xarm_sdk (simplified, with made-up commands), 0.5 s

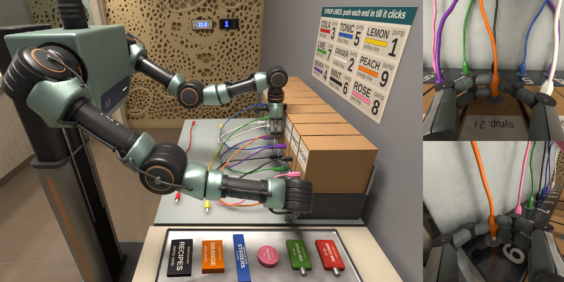R 655 -113 35, 11 71 -69, -1 70 72, 8, tips 0 -14 130, 12 11 131, -12 11 131. L 655 141 136, 3 0 -100, 2 100 0, 8, tips 0 15 130, 12 -10 132, -12 -10 131. Base. Camera 455 -738 592, -5 88 -47, 100 4 -3
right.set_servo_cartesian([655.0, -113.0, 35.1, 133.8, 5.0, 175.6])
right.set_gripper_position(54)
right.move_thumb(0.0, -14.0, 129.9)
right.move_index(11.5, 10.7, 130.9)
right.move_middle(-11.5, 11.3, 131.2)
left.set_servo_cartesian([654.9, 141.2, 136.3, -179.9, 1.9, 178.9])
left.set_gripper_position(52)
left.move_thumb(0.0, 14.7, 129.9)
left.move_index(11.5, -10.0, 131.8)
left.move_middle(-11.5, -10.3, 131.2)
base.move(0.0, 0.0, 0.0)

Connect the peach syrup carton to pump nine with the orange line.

right.set_servo_cartesian([666.1, -115.3, 37.3, 133.6, 6.5, 174.6])
right.set_gripper_position(0)
right.move_thumb(0.0, 4.9, 115.7)
right.move_index(11.5, -6.0, 119.1)
right.move_middle(-11.5, -5.6, 120.7)
left.set_servo_cartesian([665.4, 141.4, 137.2, -179.8, 3.7, 178.9])
left.set_gripper_position(0)
left.move_thumb(0.0, -5.0, 115.7)
left.move_index(11.5, 7.9, 119.8)
left.move_middle(-11.5, 6.7, 120.0)
base.move(0.1, 0.0, 0.0)
